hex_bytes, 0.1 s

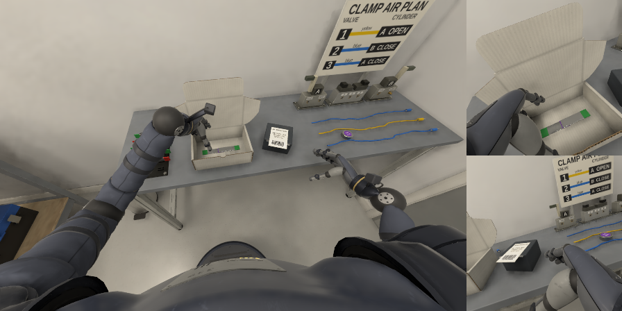R 313 507 321, -73 57 37, 33 -18 93, 96, tips 15 -12 123, 21 106 124, 4 106 125, -13 107 122, -28 104 102. L -96 440 406, 34 94 6, 17 0 -98, 96, tips 15 12 123, 23 -104 125, 6 -106 126, -10 -40 66, -22 -39 59. Camera 1434, 0 81 58, 100 0 0

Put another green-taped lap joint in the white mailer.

8008008008008008000008008008008008008008008008008008008008008008007C18007F87FB81B7FE1E37F87568137FE87F817801869800800800800800800800
